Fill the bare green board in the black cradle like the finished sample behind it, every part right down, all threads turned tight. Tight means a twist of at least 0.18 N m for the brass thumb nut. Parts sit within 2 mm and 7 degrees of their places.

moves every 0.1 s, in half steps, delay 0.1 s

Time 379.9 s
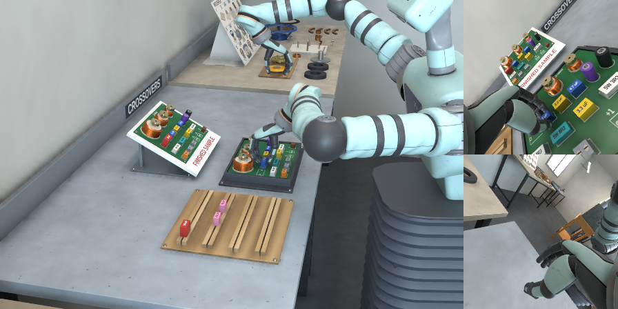C524 R540633722500600500600500496039t512513605i518565605m503565605e587577712 L524659602500600500598500482010t512472605i520450605m506450606e551610523

L500494497t500502500i500497500m500496500
L500482497t500509499i500492500m500489500
L499468493i500492500m500486500
L490454477i500493500m499485500
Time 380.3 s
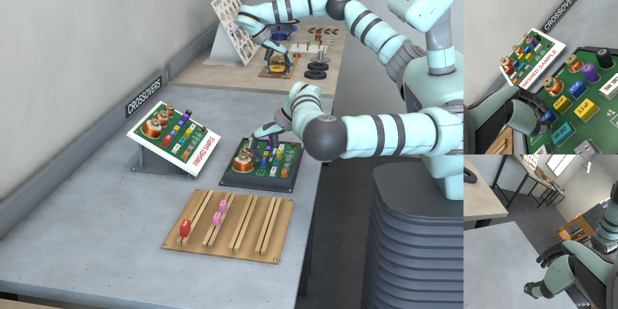C524 R540633722500600500600500496039t512513605i518565605m503565605e587577712 L524656602500600500598500482020t512477605i520445605m506445605e551608523

L478448453m500495500
L462462424m500501500
L448480399m500504500
L442490389500502500500
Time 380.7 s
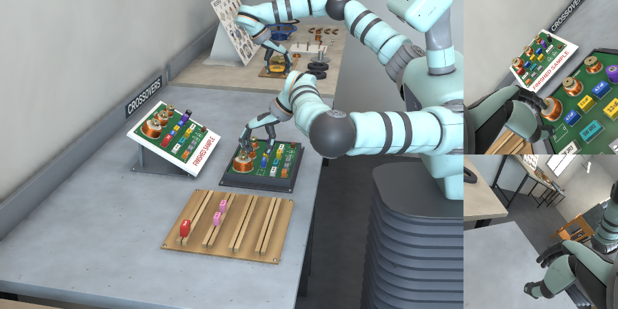C524 R540633722500600500600500496039t512513605i518565605m503565605e587577712 L517648590500600500598500482031t512482604i520440605m505437605e556605509

L441496387
L442498389
L443498390
L443498390498502501500
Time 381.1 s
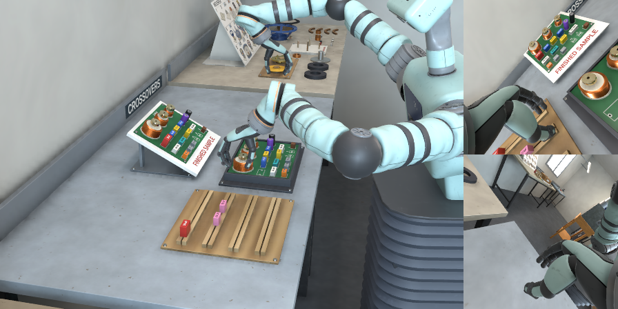C524 R540633722500600500600500496039t512513605i518565605m503565605e587577712 L504648566501600500598499481031t512482604i520440605m505439605e565608495

L442496389
L442496389
L442498389
L445500394
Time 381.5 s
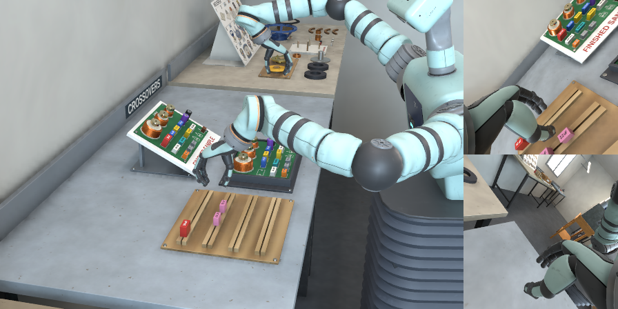C524 R540633722500600500600500496039t512513605i518565605m503565605e587577712 L492648544500600500598500480031t512482604i520440605m505439605e570609489

L451504405498502501500
L460512424
L470520444
L485526471
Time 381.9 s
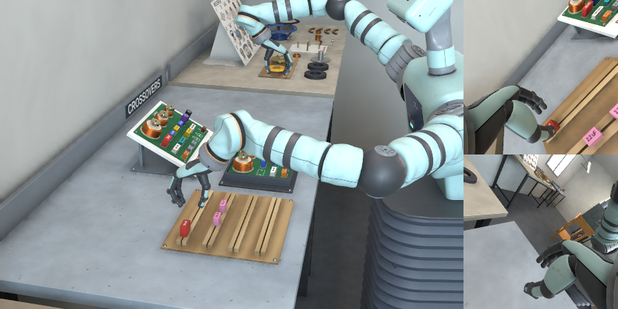C524 R540633721500600500600500496039t512513605i518565605m503565605e587577712 L481649523500600500598500479031t512482604i520440605m505439605e571612489

L499524493
L503512500
hold
hold
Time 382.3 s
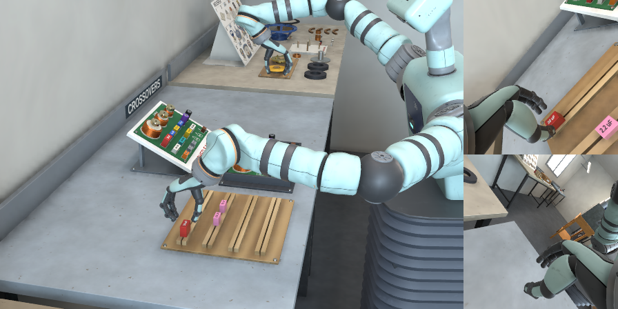C524 R540633721500600500600500496039t512513605i518565605m503565605e587577712 L478654519500600500598500479031t512482604i520440605m505439605e571614489

hold
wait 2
L503498503
L504498505
L504496502
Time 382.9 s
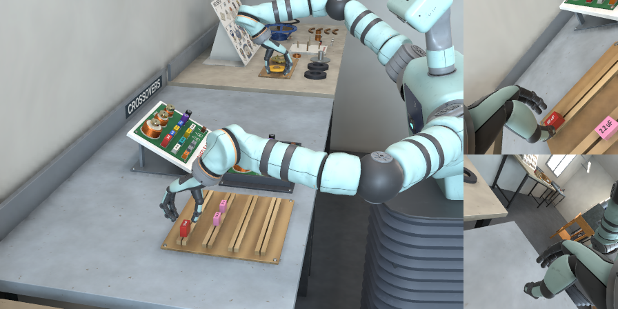C524 R540633722500600500600500496039t512513605i518565605m503565605e587577712 L478655520500600500598500479031t512482604i520440605m505439605e570614489

hold
hold
hold
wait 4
L503504500t501499501i500503500m500501501
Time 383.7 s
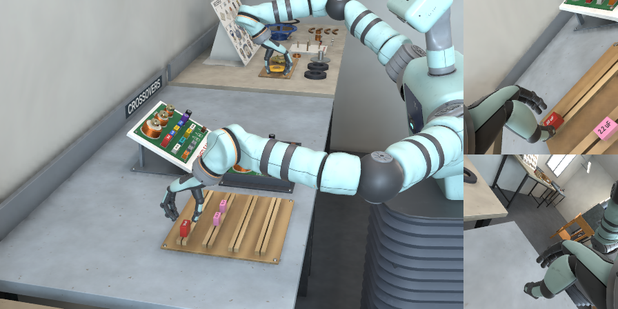C524 R540633722500600500600500496039t512513605i518565605m503565605e587577712 L479655520500600500598500479031t512482604i520440605m505439605e571614489

L504512499t501496501i500505500m500504501
L504516499500498500500i500505500
L503514500t500495500i500505500m500506500
L503510500t500494500i500505500m500506500
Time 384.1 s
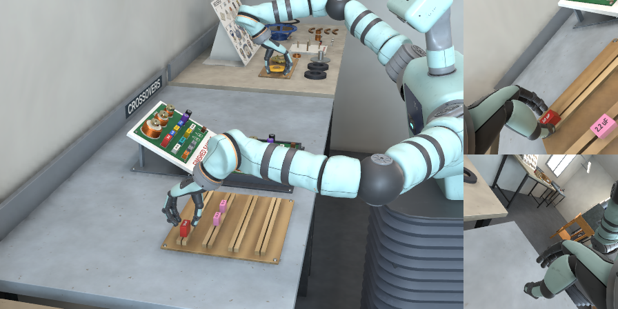C524 R540633722500600500600500496039t512513605i518565605m503565605e587577712 L479658520500600500598500480024t513479605i520444605m505442606e571615489

L503506500t500494500i500505500m500506500
Lt500495500i500506500m500506500
Lt500494500i500506500m500506500
Lt500499500i500501500
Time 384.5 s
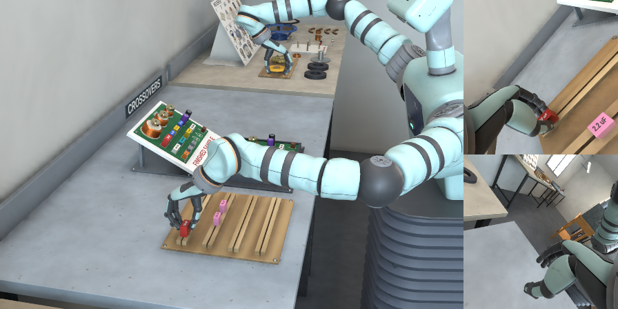C524 R540633722500600500600500496039t512513605i518565605m503565605e587577712 L479659520500600500598500480013t513474605i520449606m505448606e571616489

L503498500t500494498i499502499m500502498
Lt501490496i499504498m500503497
L503496500t501486496i499506498m500504497
L503484500t501488496i499506498m500505498
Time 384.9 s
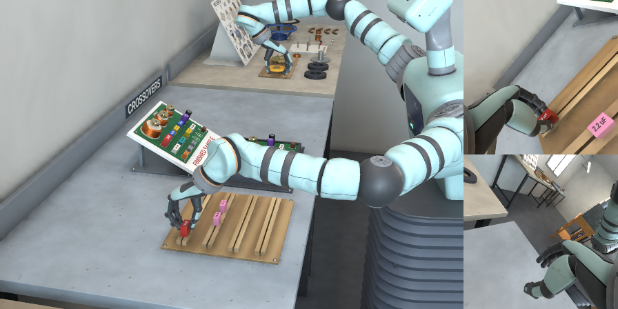C524 R540633722500600500600500496039t512513605i518565605m503565605e587577712 L479659520500600500598500480011t513473605i520449606m505449605e571616489

L504468502
L511452512
L521442530m499506498
L537454561e502472499
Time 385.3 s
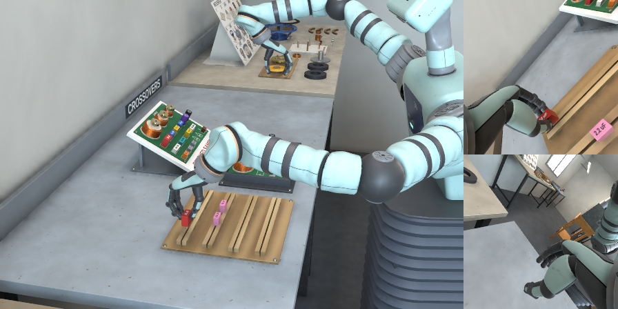C524 R540633721500600500600500496039t512513605i518565605m503565605e587577712 L480652522500600500598500480011t513472604i520450606m506449605e571614488

L552472587
L560486599
L563492602
L563498602502502499500
